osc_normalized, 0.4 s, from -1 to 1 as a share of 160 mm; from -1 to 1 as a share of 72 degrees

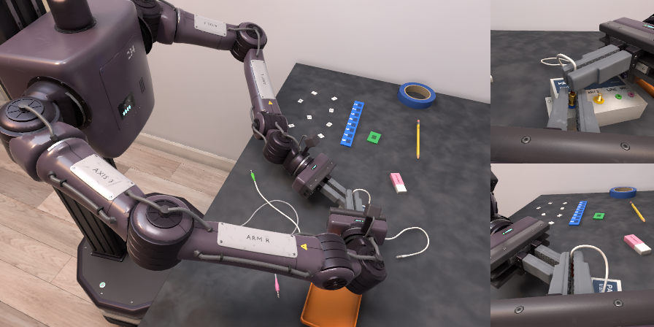R 667 -59 72, -6 98 -21, 100 6 0, 4. L 661 -53 44, 86 -45 -22, -46 -89 0, 9. Camera 546 -589 706, -16 66 -73, 97 23 0

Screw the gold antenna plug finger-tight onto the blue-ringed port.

[0.003, -0.003, -0.001, 0.000, 0.000, 0.000, 0.98, 0.012, 0.013, -0.008, -0.005, 0.002, -0.424, 1.00]
